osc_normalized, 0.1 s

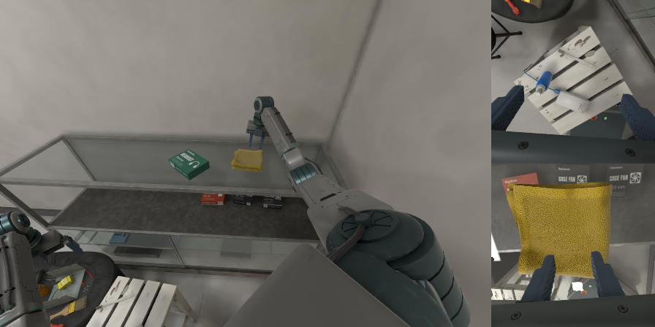R 646 -594 1137, 11 10 -99, -72 -68 -14, 40. L 725 240 990, 0 0 -100, 0 -100 0, 110. Camera 121 -59 1617, 58 -52 -62, -67 -75 0

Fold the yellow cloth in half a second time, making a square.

[0.057, 0.025, -0.019, -0.061, 0.036, 0.000, 0.09, -0.002, -0.002, 0.002, 0.000, 0.000, 0.000, -1.00]
